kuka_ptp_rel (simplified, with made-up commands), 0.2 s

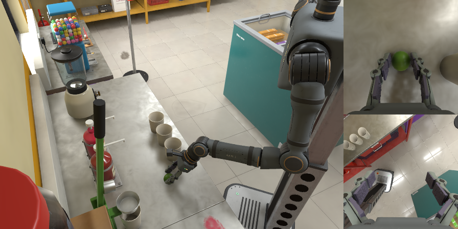R joints 43 94 123 108 -101 -153, 388 -342 587, 40 9 -91, 17 -99 -2, 106. L joints -14 15 96 -2 -50 -150, 467 339 27, 53 20 -82, 36 -93 0, 45. Torso joints 932. Camera 214 983 1008, 26 -70 -67, -94 -35 0

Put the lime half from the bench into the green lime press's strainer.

L: PTP_REL {A1 0.00, A2 0.43, A3 0.87, A4 0.09, A5 -1.03, A6 0.64}
L: GRIP(41.0)
